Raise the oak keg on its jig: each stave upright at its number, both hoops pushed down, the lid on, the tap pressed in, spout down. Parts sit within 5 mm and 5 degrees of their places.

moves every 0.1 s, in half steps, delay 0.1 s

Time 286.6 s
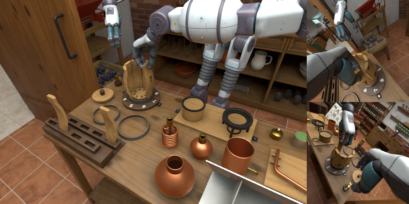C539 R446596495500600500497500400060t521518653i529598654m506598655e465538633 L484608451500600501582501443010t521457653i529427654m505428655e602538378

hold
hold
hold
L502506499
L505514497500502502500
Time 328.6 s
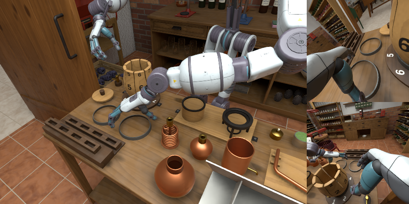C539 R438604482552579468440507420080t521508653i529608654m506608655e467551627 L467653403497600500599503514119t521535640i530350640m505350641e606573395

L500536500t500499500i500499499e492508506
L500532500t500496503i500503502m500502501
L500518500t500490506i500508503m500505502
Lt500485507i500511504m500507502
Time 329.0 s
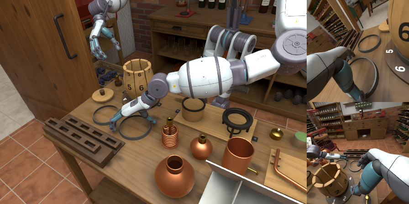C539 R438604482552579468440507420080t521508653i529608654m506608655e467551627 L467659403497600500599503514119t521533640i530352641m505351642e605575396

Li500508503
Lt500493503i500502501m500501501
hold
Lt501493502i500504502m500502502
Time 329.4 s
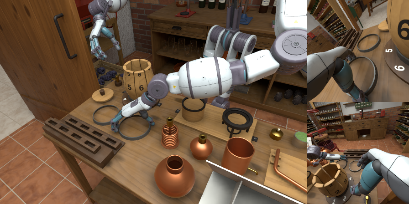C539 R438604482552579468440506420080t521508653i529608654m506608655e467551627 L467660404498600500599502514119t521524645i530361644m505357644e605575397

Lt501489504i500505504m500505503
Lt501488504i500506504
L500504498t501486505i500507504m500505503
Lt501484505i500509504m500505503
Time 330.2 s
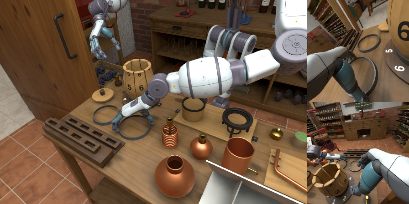C539 R438604482552579468440507420080t521508653i529608654m506608655e467551627 L467659404498600500599502514119t522521647i530362648m505361648e605575396

L498466500t499482505i499513505
L500468502m501508502
L501482502
hold
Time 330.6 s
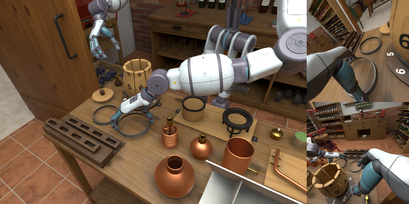C539 R438604482552579468440506420080t521508653i529608654m506608655e467551627 L467653403497600499599503514119t521521647i530362649m505362649e606573395

hold
hold
hold
L500484500
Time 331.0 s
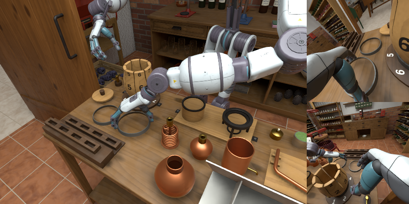C539 R438604482552579468440507420080t521508653i529608654m506608655e467551627 L467653403497600500599503514119t521521647i530362649m506362649e606573395

L500466500500498500500
L500434500500496500500
L500410500500494498500e506468477
L500388500500492500500e505458472
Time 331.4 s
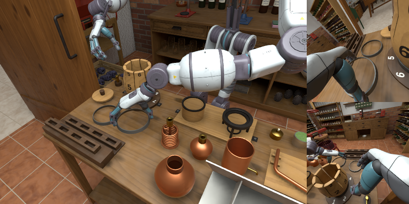C539 R438604482552579468440506420080t521508653i529608654m506608655e467551627 L467646404497600499599503515119t521521647i530362649m506362649e607571393

L499378506502492500500t501481504i499511503e502458474
L502376519502490500500e499464477
L502382533502490499500e492470484
L505396559500488498500e483480492
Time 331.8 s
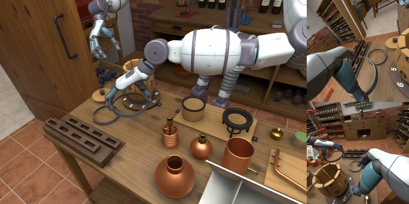C539 R438604482552579468440507420080t521508653i529608654m506608655e467551627 L467622405496600500598503522119t522520648i530361648m506361649e608563388

L505410581500488500500e475490500
L508438607500488500500e467506511
L509462619500490498500e460518521
R500498500 L509484626500490498500e454528530
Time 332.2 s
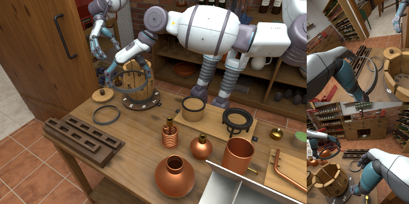C539 R438604482552579468440507420080t521508653i529608654m506608655e467551627 L469603420496600500595504530119t522520648i530361648m506361649e604561388

L509498626502490499500e452534536
L511508620502492499500e452538538
L510506607500494500500e454534538
L506504578500496500500t498483504i499513504
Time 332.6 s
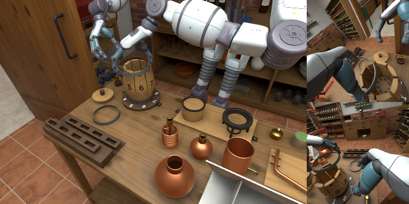C539 R438604482552579468440507420080t521508653i529608654m506608655e467551627 L471602445497600500593503537119t522520648i530361648m506361649e595568394

L503502548
L501502521
hold
L500500500
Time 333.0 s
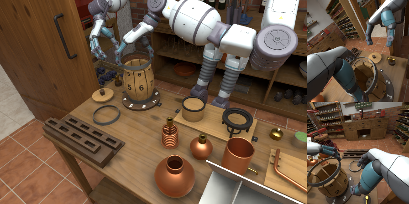C539 R438604482552579468440506420080t521508653i529608654m506608655e467551627 L472603457496600500592503539119t521520647i530361648m506361649e590572399

hold
hold
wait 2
L500508500500498500500
L501518502498498500500
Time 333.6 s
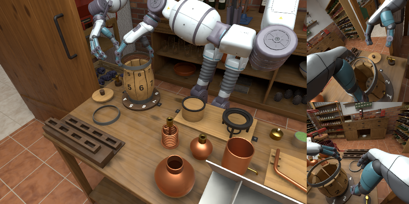C539 R438604482552579468440507420080t521508653i529608654m506608655e467551627 L472603457497600500592503539119t521520647i530361648m506361649e590572399

L501530502
L501532502
L500534500
L500534500
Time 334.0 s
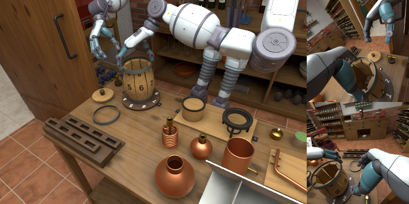C539 R438604482552579468440507420080t521508653i529608654m506608655e467551627 L472609457497600500592503539119t521520647i530361648m506361649e591574400

L500536500e508508502
L502536500
L500530500
L500524500t499486503i500509503m500506501
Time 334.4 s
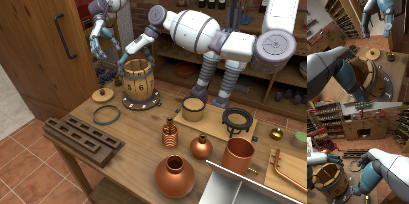C539 R438604482552579468440507420080t521508653i529608654m506608655e467551627 L472616457497600499592503539119t521520647i530361648m506361649e593576401

L500516500t500496501i500503501m500502500
Lt500501500i500499500m500499500
hold
Lt500501499i500500499m500500499
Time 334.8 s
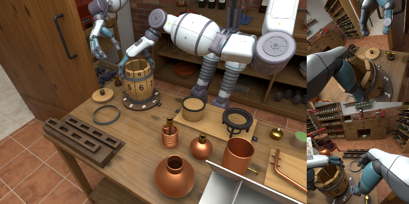C539 R438604482552579468440507420080t521508653i529608654m506608655e467551627 L472619457497600500592503539119t521521647i530360648m506359649e594578402

Lt499501499i500499499m500499499
Lt501503498i500497497m500497497
Lt502508495i500493495m500493495
Lt502508496
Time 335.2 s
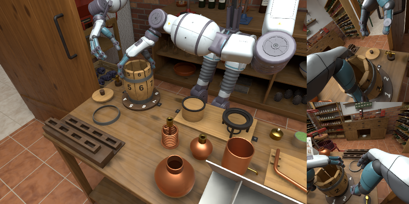C539 R438604482552579468440507420080t521508653i529608654m506608655e467551627 L472619457497600500592503539119t521524646i530358645m506357646e594578402

Lt498506497
Lt499503498
hold
L500498500
L500488500
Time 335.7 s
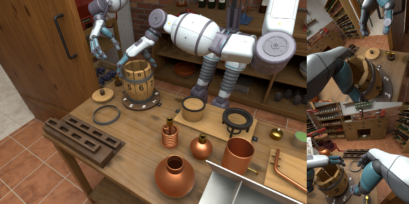C539 R438604482552579468440507420080t521508653i529608654m506608655e467551627 L472619457497600499592503539119t521531641i530352642m506352643e594578402

L500474500
L500452500
L500438500e484474488
L498444500
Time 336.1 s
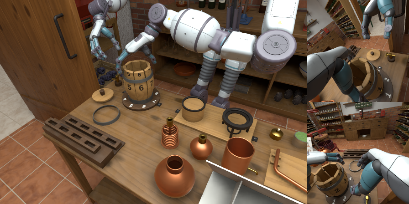C539 R438604482552579468440507420080t521508653i529608654m506608655e467551627 L472612457497600500592503539119t522531641i530352642m506352643e593576401

R502502499 L500462498t500498501i500502501m500502501
R510508494 L512484495506494501500t500495503i500506504m500506504
R518510484 L525494483515484508500t500491505i500509506m500509506
R536518469 L545500467525470514500t500490506i500510507m500510507
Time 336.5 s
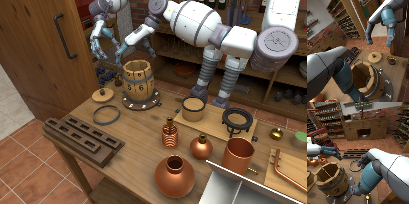C539 R439605481552579468440507420080t521508653i529608654m506608655e467551626 L473605457495600502591503542119t522528643i530356644m506356646e592573400

R556526456498498501500 L564502454536458521500t500493505i500510507m500510507e619534491
R563532449 L576504448541450526500t500496503i500511506m500511505e641536496
R561532449 L576510450543448527500t500496502i500511504m500511503e644536507
R544524463500498500500 L553524465541450528500t500494503i500511502m500511501e627544530
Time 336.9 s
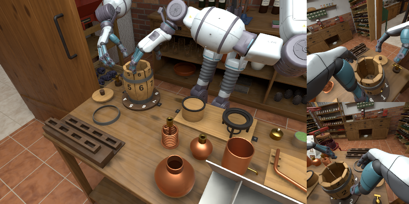C539 R450611472552579468441505419080t521508653i529608654m506608655e467556622 L486605449476594523573502568119t521519649i530369653m506369654e614580398

R526514477 L531538481536452529500t500492503i500509501m500510500e602552549
R510508492 L511542496525462524500t500490503i500508500m500510500e566550553
L501536504514476518500t500490501i500509500m500510500
L495518505506488510500t500492500i500509500m500506500
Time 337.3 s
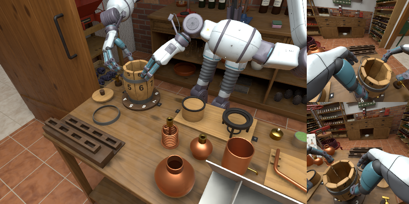C539 R455614468552579468442506419080t521508653i529608654m506608655e468560618 L490611445452581533550495586105t521508653i530383654m506383654e635589406

L498510501t500492500m500505500
L498502500502498500500t500492500i500505500m500505500
Lt500494500
Lt500494500
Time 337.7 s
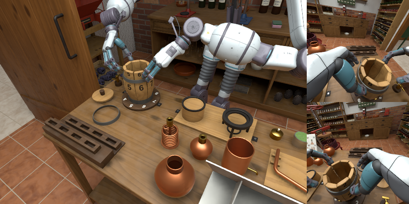C539 R455613468552579468442506419080t521508653i529608654m506608655e468560618 L490613446448579533547494588087t521498653i530391654m506390654e637592410

R500500500 Lt500497500i500502500
Lt500492500i500505500m500503500
Lt500498500i500499500m500500501
Li500498500m500499500
hold
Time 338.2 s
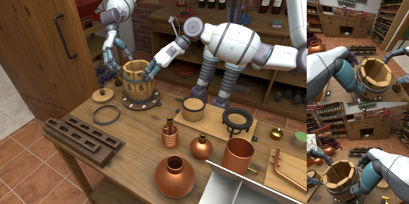C539 R455613468552579468442506419080t521508653i529608654m506608655e468560618 L490613446448579533547494588076t521491653i530395654m506393654e637592410

R500502498 L500502500
R501512494 L498512500
R504524491504500499500 L497524497502500499500
R508530485505500497500 L493534494505500497500
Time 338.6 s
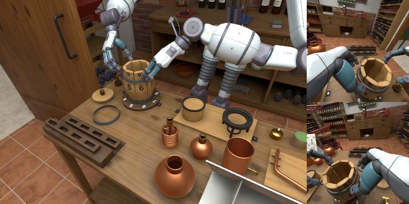C539 R455614467552579468442505419080t521508653i529608654m506608655e468561618 L490614446448579533547495588080t521492653i530392654m506391654e637592410

R510524482505500497500 L491532494505500497500
R516516483 L485522501505500497500
R520506486 L481510510
R520504492 L478502513500500500500e474506504
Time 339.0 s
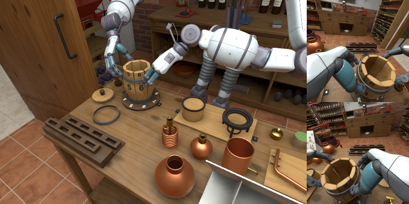C539 R457619464554579470442509419080t521508653i529608654m506608655e468564614 L488620445450579536547490588080t521492653i530392654m506391654e636594411

R522508495498500501500 L480502516
R519514498496500501500t505502501i501497501 L482500516498500501500t505497501
R516520500496500501500t506503501i502496501 L483502519497500503500t507495501i502504501
R516526500t507505501i502494501 L485508521497500503500i502504501
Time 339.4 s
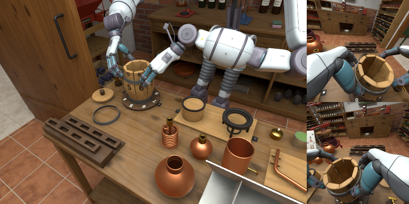C539 R459619463552580469441507419086t517504653i528613654m506608655e468564614 L485620447450579535547491588087t515497652i528387654m506391654e633594412

R515530499t505508501i502494501m500499500 L485512519497500503500t506490501i502508501m500502500
R515530497t503510501i501492501m500498500 L488516518
R515526495 L488520516
R515522495 L489520514500502502500
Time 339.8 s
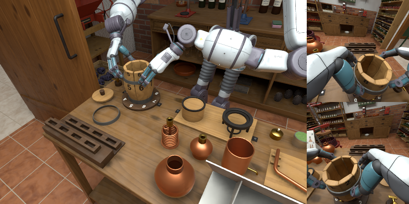C539 R459622464552579468441506420088t518503653i529615654m506608655e469565615 L485621448449579533546493588088t515497652i527384654m506392654e632596414

L487518513
L485514513
hold
R512512493
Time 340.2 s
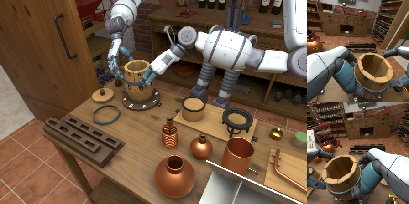C539 R460623465552579468441506420087t517504653i528616654m506607655e470566615 L485623448448579533546494589088t515497652i527384653m506392654e633597415

hold
hold
R511512496498498500500 L484510515498502501500
R511512498496498501500 L484508517497502503500
R512512503496498501500 L483506521497502503500
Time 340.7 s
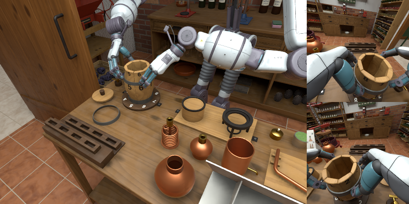C539 R459623465551579467441505419087t517504653i528616654m506607655e470566615 L485623449448579532546495589088t516497652i527384653m506392654e633597415

R512510503496498501500 L485506521495502505500
R513510499496498501500 L488508518
R514512493 L487510511
hold
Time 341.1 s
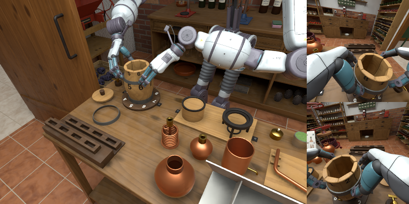C539 R459624466550579465441502419087t517504653i528616654m506607655e471566617 L485622450447579530546498589088t515496652i527384653m506392654e633598416

hold
hold
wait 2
R490508506t502504501i501495501 L509506498t503495501i501505501m500501500e516492492
R471506520t500499500i500499500 L530504485t501500500i500501500m500501500e540482481
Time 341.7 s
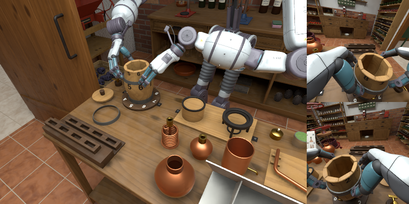C539 R459624466550579465441502419087t517504653i528616654m506607655e471566617 L485623449447579530546498589088t515496652i527384653m506392654e633598416

R461498524i499501500m500501500 L539494476t498501500i499499500m500499500
R464480522t500496500i500505500m500504500 L536476478498502500500t499504500i500496500m500496500
R458456531t502497500i501502500m500507500 L531440481497508497500t502503500i501499500m500494500
R443440542502502499500t503499500i501499500 L519412480494516492500t506496501i503505501m500502500e496440437
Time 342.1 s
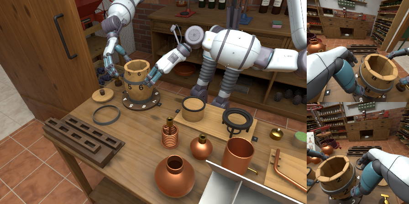C539 R452621470551579465442502419090t518503653i528617654m506609655e470563620 L492620445447579530548499588091t516497652i527383654m506390654e641594412

R438428547505502497500i501497500 L478398478491526488500t505492501i502509501m500508500e450432426
R440428545507502496500t502500500i501497500 L433408480487534485500t503489500i501511500m500512500e403436434
R455448535 L390444478485536484500t501488500i500511500m500511500e373450454
R470468522 L369476473485534486500t500489500i500510500m500511500e365458472
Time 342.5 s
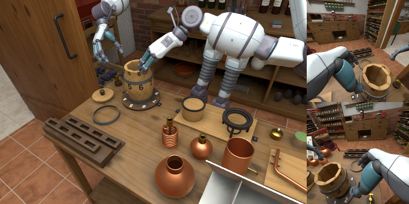C539 R440607480551579467440505420091t521502653i530614654m506613655e468554625 L486601441459585533563501577072t521488653i530394654m506399654e632582400

R487486511502500499500 L359494471486530489500t500490500i500510500m500511500e363464488
L359496471486530490500t500491500i500511500m500511500e365462497
L359498471486528490500t500491500i500511500m500511500e367456506
L359500471486528490500t500491500i500511500m500505500e367452514
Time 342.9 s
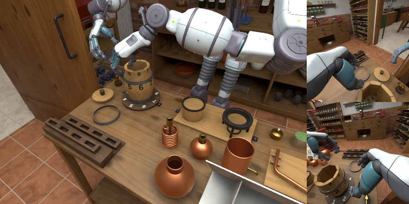C539 R437604482552579468440507420091t521502653i530614654m506613655e467551627 L457599436475592531579501561046t522476653i529407655m506413654e604574396

L358500473485528492500t500491500i500506500m500504500e367446522
L360506473485530492500t500497500i500505500
L364522474481532492500t500497500i500504500
R500500500 L378546477479534493500i500502500m500501500
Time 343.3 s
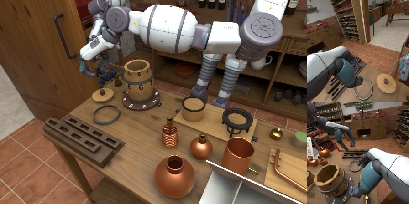C539 R437604482552579468440507420091t521502653i530614654m506613655e467550626 L429599430488596526591500542030t522468653i529416655m506418654e576563400

L417588486479532495500t501489498i500506499m500504499
L456622494480532497500t500498500i500501500m500501500
L486642499480530499500t500496499i500504499m500501499e473530543
L496642501482530500500t499504501i500498501m500498501e480532541
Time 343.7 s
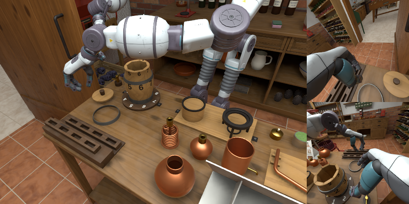C539 R437604482552579468440507420091t521502653i530614654m506613655e467551626 L414618427498599514598499519021t522462653i529421654m506420654e556558411

L501638502482528500500e481532545
L503630505484524500500e480532551
L501594504487518501500e484524541
L501560502492512500500e487516528
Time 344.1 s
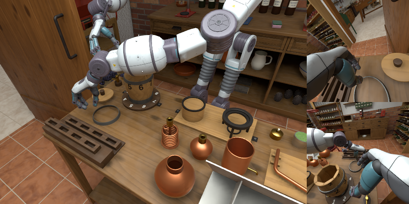C539 R437603481552579468440506420091t521502653i530614654m506613655e467551626 L414644427500600502600500500026t521465653i529419655m506419655e552564420

L504534501
hold
L500502500
hold
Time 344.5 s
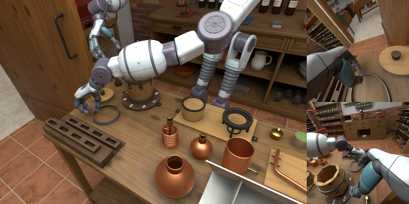C539 R437603481552579468440506420091t521502653i530614654m506613655e467551627 L414650427500600500600500497026t521465653i529419655m506419655e550566424

hold
hold
hold
hold
L500514500t500499500i500502500m500501500
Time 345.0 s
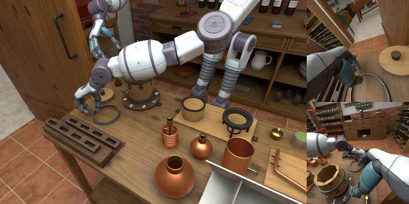C539 R437604482552579468440507420091t521502653i530614654m506613655e467551627 L414650427500600500600500497026t521465653i529419655m506419655e550566424

L500530500m500502500
L500538500
L500534500t500498500i500503500m500502500
L500520500t500495500i500506500m500505500
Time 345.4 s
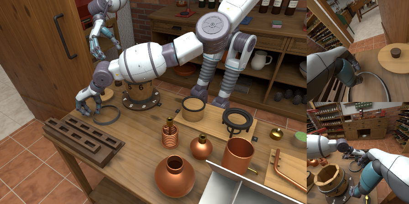C539 R437604482552579468440507420091t521502653i530614654m506613655e467551626 L414655427500600500600500497023t521464653i529421655m506420655e549568427

Lt500495500i500507500m500506500
Lt500495500i501507500m500506500
Lt500495500i501508499m500506500
Lt500495500i500509499m500506500
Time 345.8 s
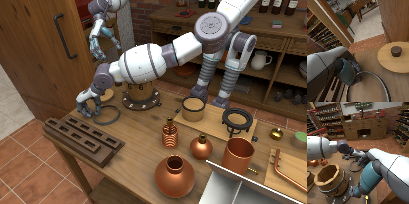C539 R438604482552579468440507420091t521502653i530614654m506613655e467551626 L414657427499600500600501497012t522459653i530426656m506427655e548568429

Lt500495500i500508499m500506499
Lt500495500i500503500m500505500
Lt500497500i500500499
Lt500492497i499507497m500502498
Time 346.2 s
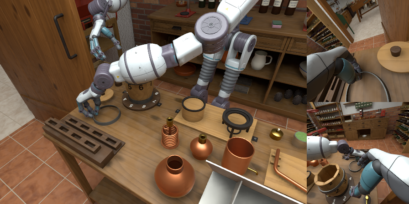C539 R438604482552579468440507420091t521502653i530614654m506613655e467551626 L414657427500600500600500497001t522455654i530433655m506434655e548568429

Lt501484494i499513495m501504497
Lt502478491i499516494m501506496
hold
L499504498t502478492
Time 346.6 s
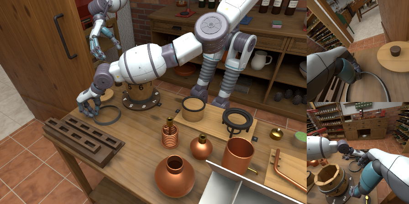C539 R438604482552579468440507420091t521502653i530614654m506613655e467551626 L414657427501600500600499497000t521454653i530436654m506435653e548568429

L499498498
L500482498m500505498
L500460498t502481493i500512495m500504498
L508424494500498500500t502485495i500510496m500503499
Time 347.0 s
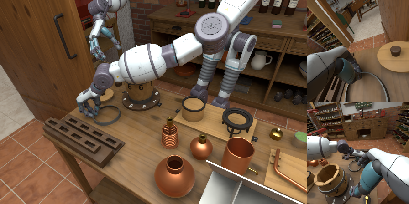C539 R437604482552579468440507420091t521502653i530614654m506613655e467551627 L414656427500600500600500497000t521453653i529436654m506435653e549568427

L519396488500494500500e538470433
L533378481500488500500t502482494i499511496e550464419
L542372477500482500500t503480493i499512495m500505498e554464420
L550374481502480500500t503478491i499514494m500506497e556468427
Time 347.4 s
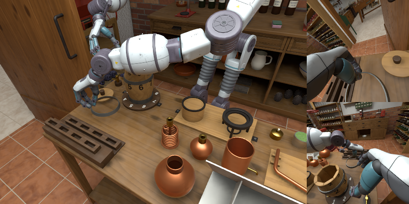C539 R437603481552579468440506420091t521502653i530614654m506613655e467550627 L417636425499600499600501501000t521454653i530436655m506435654e556563415

L558378491502478499500e556470435
L572390519500478498500e556480445
L585410547500476498500t503478492m501505498e557494458
L593440575500476498500e552510473
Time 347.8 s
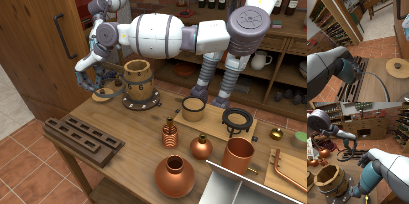C539 R437603481552579468440506420091t521502653i530614654m506613655e467551627 L429611423498600499599502517000t521453653i530436654m505436653e569558401

L594458590500476500500e540518487
L590478597500478498500e529524499
L581490593500482498500e519526508
L558498569501488496500e508522510
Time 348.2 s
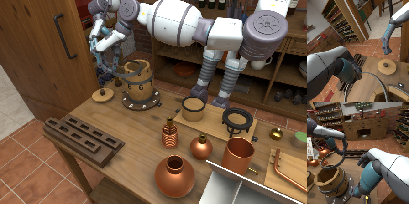C539 R438604481552579468440507420091t521502653i530614654m506613655e467551627 L448601440496600499594504533000t521453653i530436654m506435654e578561397

L535500543501492496500e500514508
L518502521e497506505
L506500510
hold
